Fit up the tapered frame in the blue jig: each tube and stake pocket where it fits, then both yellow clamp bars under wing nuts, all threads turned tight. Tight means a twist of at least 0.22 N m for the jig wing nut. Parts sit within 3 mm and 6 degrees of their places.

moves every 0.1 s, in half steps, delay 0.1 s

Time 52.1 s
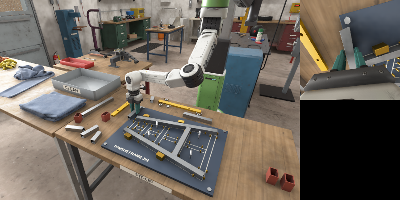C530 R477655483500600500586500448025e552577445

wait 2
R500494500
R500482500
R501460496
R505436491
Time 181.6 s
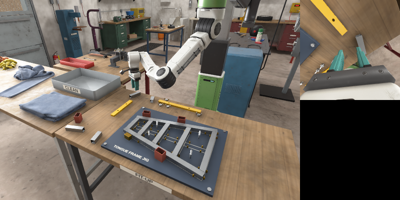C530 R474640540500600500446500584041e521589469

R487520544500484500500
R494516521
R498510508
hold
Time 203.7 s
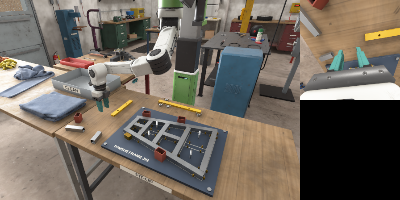C530 R433637465500600500549500587040e511557439

hold
hold
hold
hold
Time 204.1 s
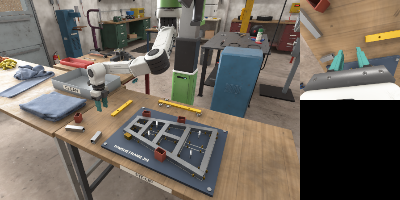C530 R431637466500600500549500587040e510557439

hold
R490500497500498500500
R478500491500494500500
R455502483500490500500
R434504475500486500500
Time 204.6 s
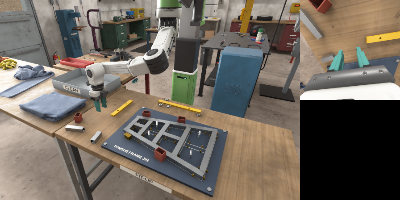C530 R429637465500600500547500588040e508558440

R415504469500482500500
R406504466500480500500
R402506463499478502500
R404508464499478502500
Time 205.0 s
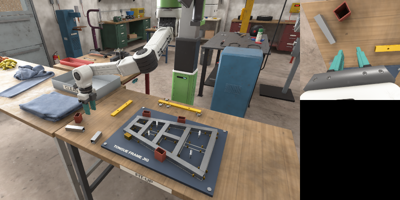C530 R413638459501600500536499593040e494558445

R410512466500480500500
R419516470498482499500
R438520476498486501500
R459522484498492501500
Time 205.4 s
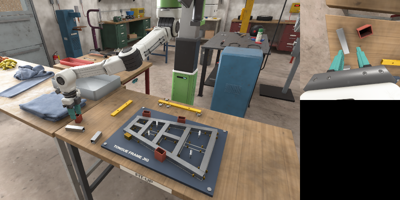C530 R394641452501600501522499597040e476559455

R480518490499496502500
R492510498
hold
R500500500
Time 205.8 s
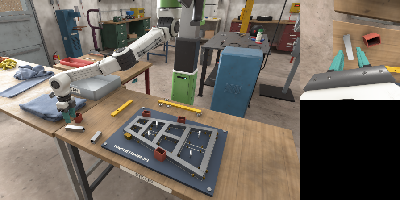C530 R389644450500600500518499598040e470561461

hold
hold
R507510496
R513522491
R515540490
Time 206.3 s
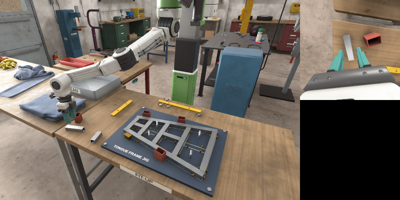C530 R389646449500600500518500598040e470561461

R511552491
R507554496
R503544497498500499500
R502526499
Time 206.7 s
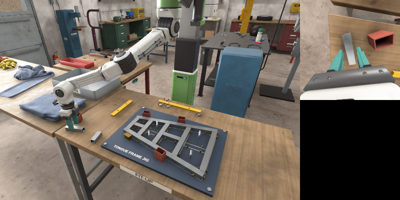C530 R391656448500600500518500598040e470566463

R500510500
hold
hold
R500500500500500500460
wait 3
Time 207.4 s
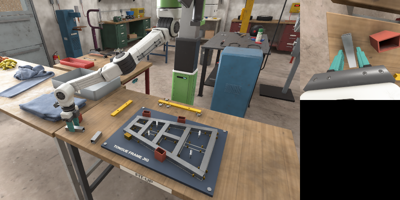C530 R391659448501600500518500598040e469568465

hold
hold
hold
hold
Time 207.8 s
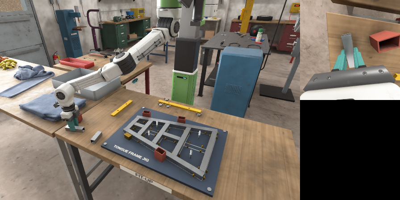C530 R391659448500600500518500598025e469568465

R500496500
R500486500
R502468501
R507440498
R518418497500502500500
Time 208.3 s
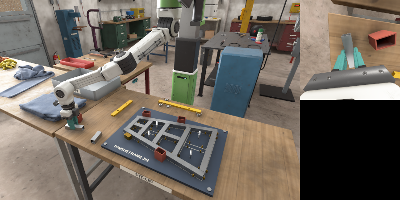C530 R392656448500600500518500598025e470566464

R547416489
R578430483501504498500
R601456475501506498500
R610478474501506498500e610494443
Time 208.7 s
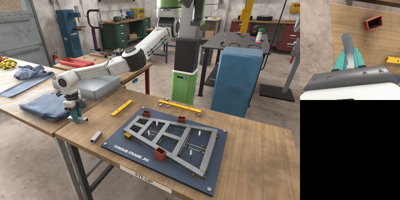C530 R400640446500600499520501598025e483558450

R614492473501506498500
R614498473501506498500
R614500473501506498500
R615500471501506498500
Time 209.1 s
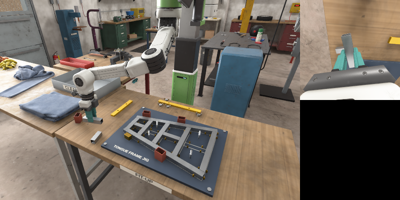C530 R426638439501600499525501597025e506557440

R615498471501506498500
R614498473499506498500
R614500475499506498500
R614498473501506498500
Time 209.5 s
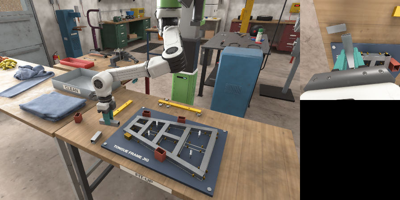C530 R450638434502600498529501596025e528555436

R614498473501506498500
R614498473501506498500e600488514
R612498472499506498500
R612500472499506498500
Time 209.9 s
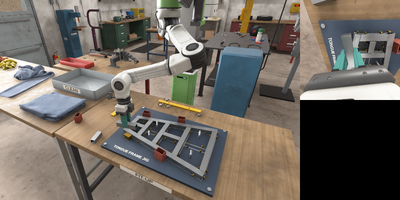C530 R474638428503600498533501594025e550551438

R612498472501506498500
R615498471501506498500
R614498473501506498500e588494542
R614498473499506498500e591512553
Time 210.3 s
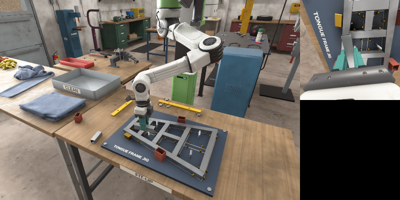C530 R497638422504600498538501593025e569547444

R612498472499506498500e581508553
R612500472501506498500e577512558
R612500472501506498500e571506558
R614500473501506498500e562496553
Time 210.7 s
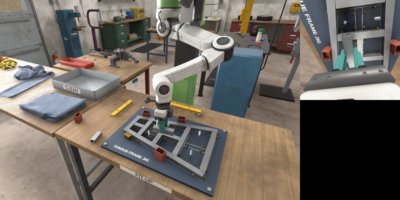C530 R520638416505600498542500591025e587549455

R612498472499506498500e555498554
R612502472499506498500e549510554
R605510474499506498500e540506547
R597518476499506498500e529502536
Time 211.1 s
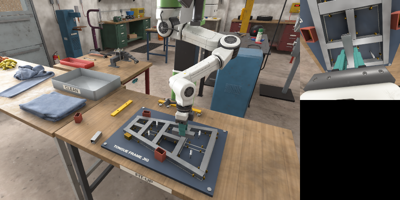C530 R544638411506600497546500589025e599550466

R572526483
R545532490500502500500
R520524495
R507512498
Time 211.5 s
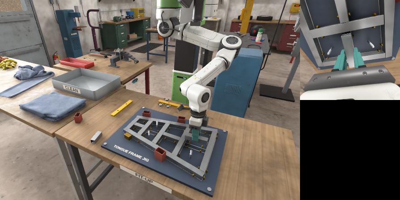C530 R557644408506600496548500588025e603551472

hold
R498500499
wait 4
R498498501
hold
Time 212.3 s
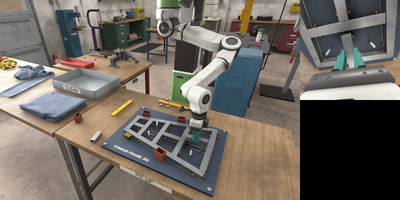C530 R557645407506600496548500588025e602552472

hold
hold
R498508501
R496516501
R496516499
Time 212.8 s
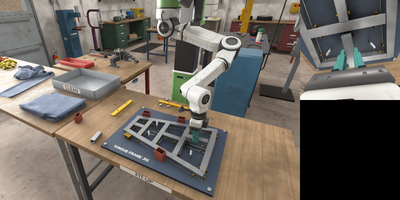C530 R557646408506600496548500588025e602553472

R498512499
R497506503
R492504506
R494504505501500502500
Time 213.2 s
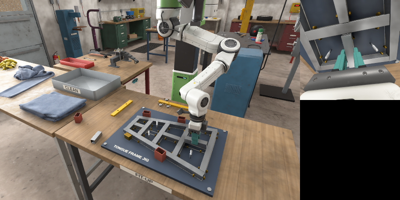C530 R556649408506600496548500588025e601554471

R497508503505500506500
R499514502506500508500
R500518500504500509500
R500522500502500507500
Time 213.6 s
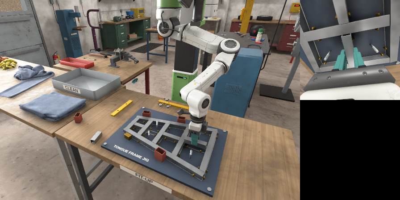C530 R556650408504600498548500588025e601555471

R500522500
R498516499
R498508499
hold
